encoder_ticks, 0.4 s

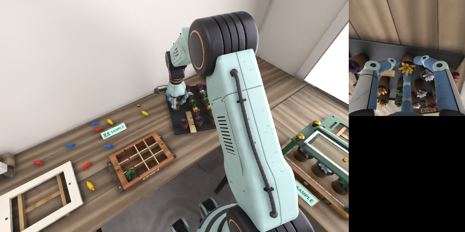R joints 14 35 87 3 48 26, 523 -132 45, 0 0 -100, 74 -67 0, 36, tips 0 -25 147, 22 13 147, -23 14 147. Torso joints 236. Base. Camera 39 171 657, 53 -33 -78, -52 -85 0
2204,2450,3041,2084,2598,2349,36,0,-25,147,22,13,147,-23,14,147,236,0,0,2048

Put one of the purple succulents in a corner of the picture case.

2205,2441,3040,2083,2608,2349,45,0,-31,147,27,16,147,-26,15,147,236,0,0,2048
